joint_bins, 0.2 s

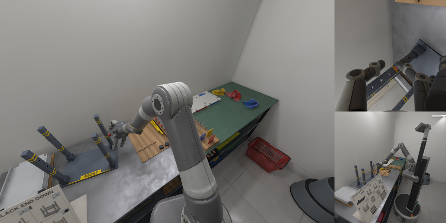R joints -12 34 16 113 -43 -31 -122, 648 403 169, 49 70 -52, -63 -13 -77, 25, tips 0 -26 175, 30 124 157, 0 23 177, -30 121 160. Torso joints 786. Base. Camera 23 137 806, 75 -17 -64, -22 -97 0

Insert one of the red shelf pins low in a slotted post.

132 127 129 130 123 126 131 44 128 128 128 128 128 128 128 128 128 128 128 128 128 128 128 128
